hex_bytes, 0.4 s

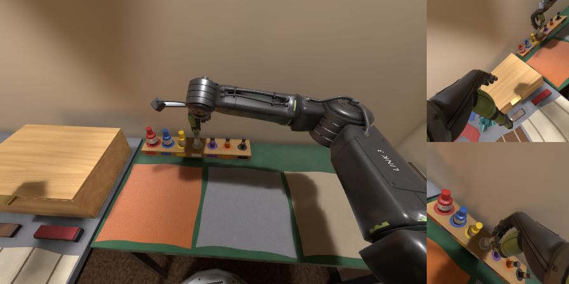R -58 387 445, -2 100 3, -13 -3 99, 10, tips 16 33 124, 24 57 125, 5 58 126, -10 43 56, -22 42 51. L -485 182 151, 0 100 -1, -21 -1 -98, 96, tips 15 12 123, 21 -106 124, 4 -106 125, -13 -107 122, -28 -104 102. Base. Head -8 45. Camera 494, 0 71 71, 100 0 0

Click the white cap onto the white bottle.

80C81C8256F27D67FAFFF800800800800800800800800800800800800800800800800800800800800800000800800800800800800800800800800800800800800800800800800800800
